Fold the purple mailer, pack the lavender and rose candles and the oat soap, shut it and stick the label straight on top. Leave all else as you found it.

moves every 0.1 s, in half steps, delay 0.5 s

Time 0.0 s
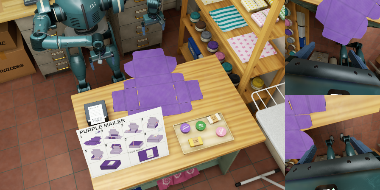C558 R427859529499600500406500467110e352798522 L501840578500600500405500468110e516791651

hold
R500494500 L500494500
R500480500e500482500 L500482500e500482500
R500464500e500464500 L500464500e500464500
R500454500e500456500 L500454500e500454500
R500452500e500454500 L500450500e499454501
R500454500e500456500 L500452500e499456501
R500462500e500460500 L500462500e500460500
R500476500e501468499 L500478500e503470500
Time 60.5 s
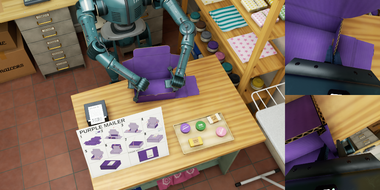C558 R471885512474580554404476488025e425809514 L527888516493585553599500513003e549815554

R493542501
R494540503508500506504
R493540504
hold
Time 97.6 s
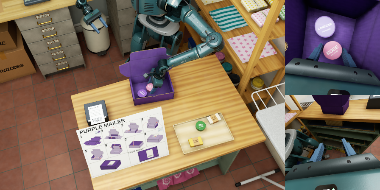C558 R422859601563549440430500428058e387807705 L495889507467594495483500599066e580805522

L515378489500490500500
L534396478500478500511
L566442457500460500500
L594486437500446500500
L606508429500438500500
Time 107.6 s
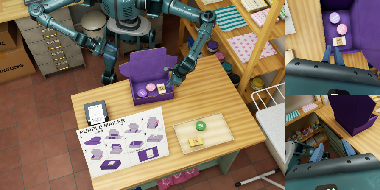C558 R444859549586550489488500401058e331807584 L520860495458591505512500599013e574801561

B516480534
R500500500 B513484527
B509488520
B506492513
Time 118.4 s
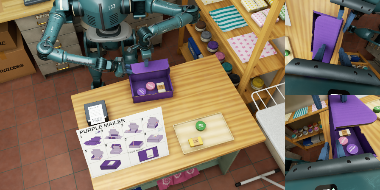C558 R476859520585550517520501402026e357810517 L489837517500600499481501598044e550792561

R497518470494500538500
R513522470492500548500
R514524468492500551500e593414484
R516532467490502552500
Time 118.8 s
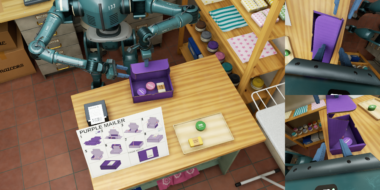C558 R462858515585551517520500402045e345812520 L489837517500600499481501598044e550792561

R517540468491502546500
R521546476493500531500
R523550484496500517500
R519546491
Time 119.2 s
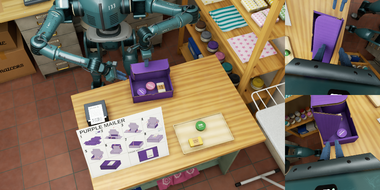C558 R460862508567573514520500402012e351800518 L489837517500600499481501598044e550792560

R514534495
R509520498
R506520497
hold
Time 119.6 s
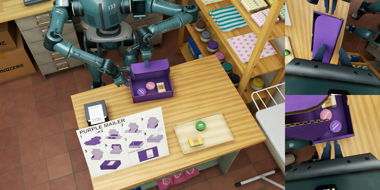C558 R465871502543590509519500402012e372792517 L489837517500600499481501598044e550792560

hold
L506520489501502501483
L511532477501504501485
L512538468504504502500
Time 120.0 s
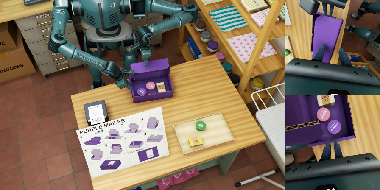C558 R467875502542590508519500402012e377796516 L489837518501600499481501598044e550792561

L512538462
L512540462
L513544464503500500505
L513550467506500500500e491512484
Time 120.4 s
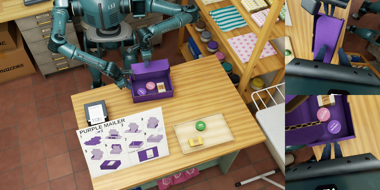C558 R467875502542590508519500402012e377796516 L490838516500600498481502598035e550792560

L510550469510500502503e488510481
L508550476513500502500
L507548481513500502503
L506550486513500502500
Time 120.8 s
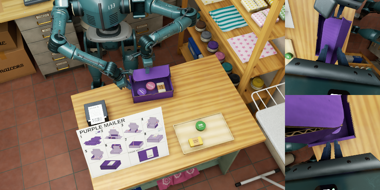C558 R467875502542590508519500402012e377796516 L491844508500600499482501598035e549795557

L508548490515500502500
L506544495515500502500
L506540497515500502505
L504536502513500502500
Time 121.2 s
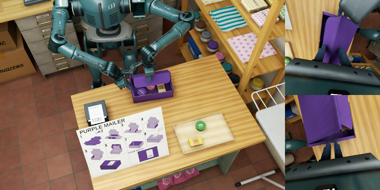C558 R467875502542590508519500402012e377796516 L492853501499600505482495598045e546797553

L503528503510500502500
L504520504507500502500
L504514504
L504510504503500500500
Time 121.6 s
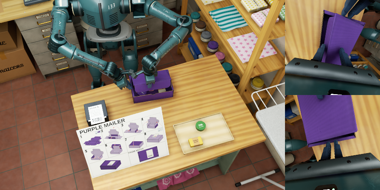C558 R467875502542590508519500402012e377796516 L493861498497599514483486597051e543800549

hold
L506510503500500500504
L516518499494500500500
L526524493487500498512
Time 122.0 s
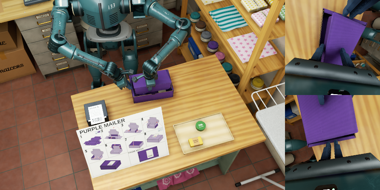C558 R467875502542590509519500402012e377796516 L493864498496598519483480597053e541803547

L523524487480500496500
L514520482478500496508
Re506508500 L508518482480500496500e509496510
L506520486487500498500
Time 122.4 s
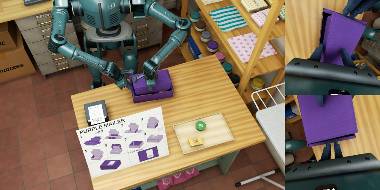C558 R467875502542590509519500402012e377796516 L493865498496598518483481597058e541803547

L506520492
L504520496
L503520497
L503518497
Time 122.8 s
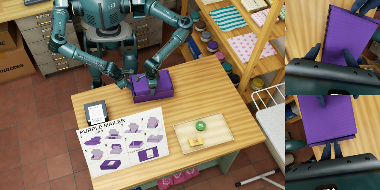C558 R467874502543590508519500402012e377796516 L496868495499600504482496598076e544804550

L503512497
hold
hold
R492482512500500503488e493468504 L500462479501496501460
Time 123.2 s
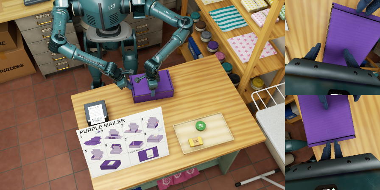C558 R467875502543590509519500402012e377796516 L497872494500600500482500598075e545804551

R486446532e478438509 L495424462503492506460
R490430558500502494500e470434511 L475432458508480515460
R493442579501502489500e468444513 L458466462516468523467
R501462588504500486500e478450514 L451494463518464529500
R508476592504498486500 L449506465518464529500
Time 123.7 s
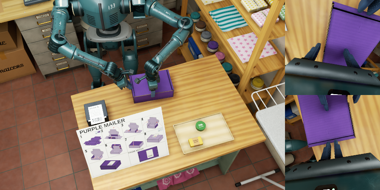C558 R467875502543590508519500402012e377796516 L497873494499600501482499598075e544805551

R509480597502498485500 L451508466517464528500
R508480592502500485500e514444522 L449510468517462528500
R506488557503500489500e516460518 L449510468517462531500
R502498520e505488506 L451510466517464531500
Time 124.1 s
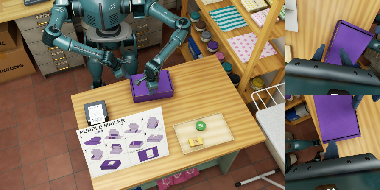C558 R465863513545589508518500402000e372783519 L492860486488599507468490594045e539802545

R500502500 L449510465517464528500
L448508463517464528500
L452508465517464528500
L452508465515462529500
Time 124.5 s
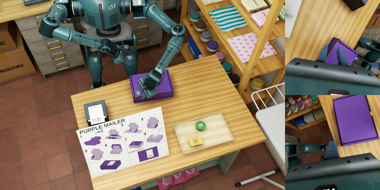C558 R466858534555583510519499402000e372772523 L480862478463592514448468579030e532807539

L451506463517462531500
L452506462518464529500e476528495
L452506462517464528500e478526493
L452506462517464528500e480530499
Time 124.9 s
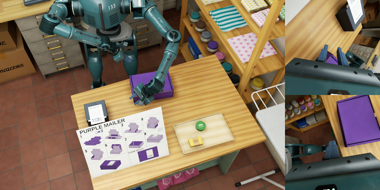C558 R466857536557582511519500402000e373770524 L469863471440579512439445557030e526814535

L454506461517462531500e480534499
L455506459517462531500e479540503
L454506461517464528500e476546506
L459508464516466526500e477540504
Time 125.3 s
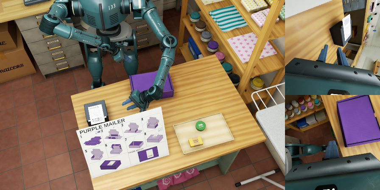C558 R466857536557582511519500402000e373770524 L459865462422562502441425531030e521821533

L476504476509478516500e487522504
L493500493503492506500
hold
hold
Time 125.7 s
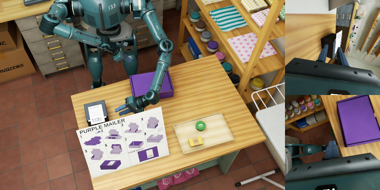C558 R466857536557582511519500402000e373770524 L448866454411544486455411504030e516828533

hold
hold
hold
R501500501
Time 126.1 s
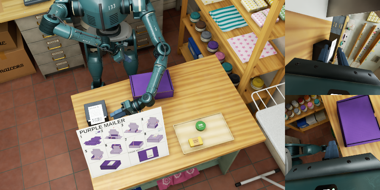C558 R466857536557582511519500402000e373770524 L442867448410534474467406490030e513834534

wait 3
L469508493500504500500
L441514486500508500500
R499500499 L437516487
L450516489
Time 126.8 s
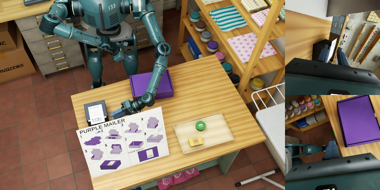C558 R466857536557582511519500402000e373770524 L442867448409534474467406491030e513834534

L464514490
L472512493
L483506496
hold
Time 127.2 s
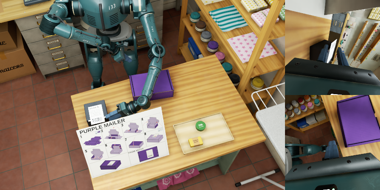C558 R466857536557582511519500402000e373770524 L434869446408534478467406492030e505834531

hold
L501502501500500500470
L500502500
hold
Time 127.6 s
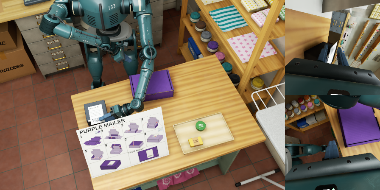C558 R466857536557582511519500402000e373770524 L427871445408534478467406492030e493834528

L500498500
hold
hold
hold
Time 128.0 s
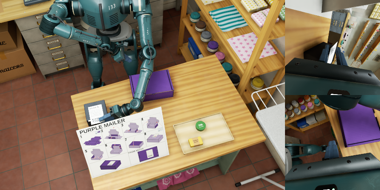C558 R466857536557582511519500402000e373770524 L427872445409534478467406492020e492834528

hold
hold
hold
L501498499
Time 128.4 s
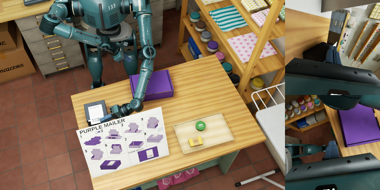C558 R466857536557582511519500402000e373770524 L426871445408533478468406492000e492834528

L500492500
L500486500
L501478499
L504444499
L512412505
L543428526500500503500
L573464548500500506500
L589492557498502507500
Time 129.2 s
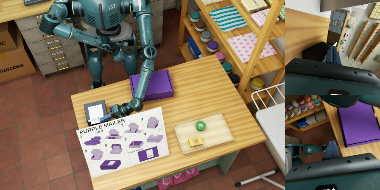C558 R466857536557582511519500402000e373770524 L426870445409534478467406492000e493833528

L595502560498502507500
L595506560500502508500e586514563
L595506560500502508500e577508565
L595506560498502507500e569508567
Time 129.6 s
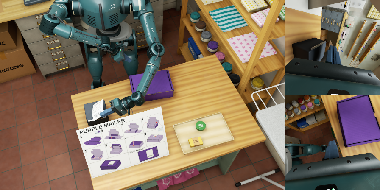C558 R466857536557582511519500402000e373770524 L431856447409534477467406492000e507830530

L595506560498502507500
L593506559500502508500
L593504559500502508500e543512569
L593504559498500507500e537514571
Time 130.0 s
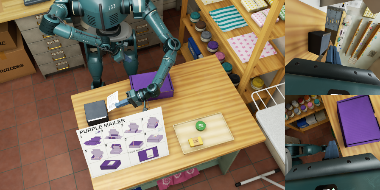C558 R466857536557582511519500402000e373770524 L451855460407529477472404493000e529833543

L593506559498500507500e531512567
L593506559498502507500e522514563
L593506559500502506500e518512559
L595506557500502506500e514510555
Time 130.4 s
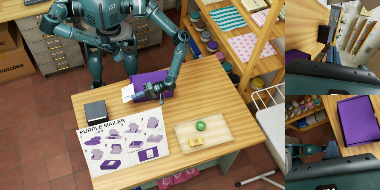C558 R466857536557582511519500402000e373770524 L472856473405523478477403494000e543835558

L588504553498502507500e509510546
L554502533500500506500e503508527
L518502511
hold
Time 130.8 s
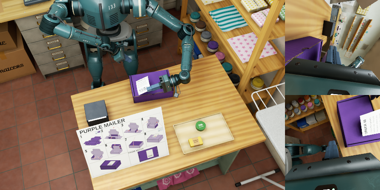C558 R466857536557582511519500402000e373770524 L493857487404518477482402496000e550838574

hold
hold
hold
hold
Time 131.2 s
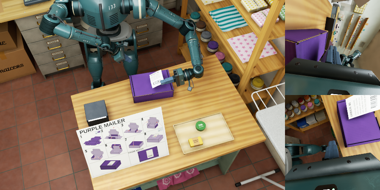C558 R466857536557582511519500402000e373770524 L510857497404514477486401497000e552839584

hold
L501502499
hold
hold
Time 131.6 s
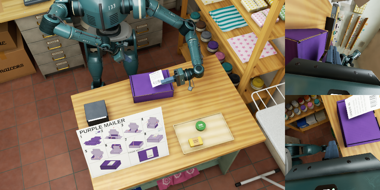C558 R466857536557582511519500402000e373770524 L511858497404514478487401497000e552839584

hold
R533502483 L491506502500506500500
R570504467 L486514505500510500500
R584508462 L488522505
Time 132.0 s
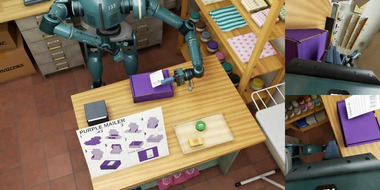C558 R466857536557582511519500402000e373770524 L511858497404514478487401497000e552840583

R581506462e560546492 L494526505500502500500
R580506463 L500526506
R580508463 L506526500
R573522464 L509526498
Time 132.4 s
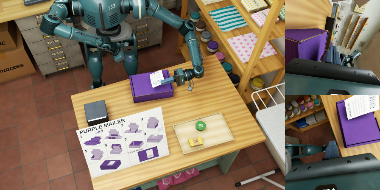C558 R469857535557582511519500402000e374772523 L510858498403514479486401497000e551840583

R561536469500502500500 L509520498
R536548481 L504512499
R513556491e522536504
R502550496
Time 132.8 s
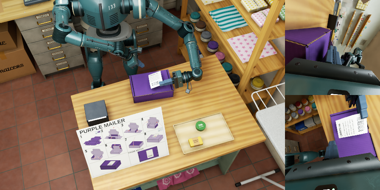C558 R488859527556582511519500402000e387784520 L508864499403514482486401498000e550842582

R500536497
R500518497
hold
hold
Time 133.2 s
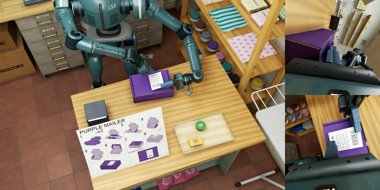C558 R501866520556582511519501402000e398797521 L510868498403514482487401498000e548844580

hold
hold
L500496500500500500516
L500494500
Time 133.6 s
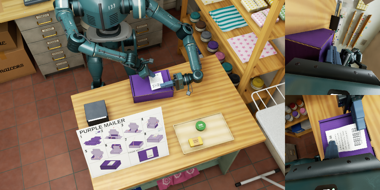C558 R501872520557581511519500402000e400801522 L510868498403514482486401498000e548844580

L501492499
L508490500
L538486512
L569480529
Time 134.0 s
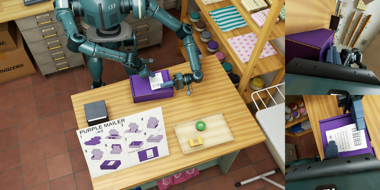C558 R501872520557581511519500402000e400801521 L510868498403514482486401498000e548844580

L571466549
R499510501498500504529 L549458569e529470565
R502488496 L537452577e523476573
R505466488 L535454571e515480567
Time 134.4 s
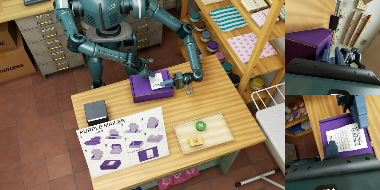C558 R501872520558581511519500402000e400801521 L510866499403514482486401498017e549844581

R512462468 L520470544e506490540
R514480453
R516492443
R514498444
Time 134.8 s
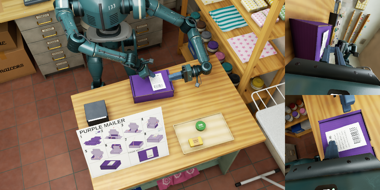C558 R501872520557581510518500402000e400801522 L523859509403514482486401498017e554838590

R509510468500500500500
R503520492
R501524499
R500526497
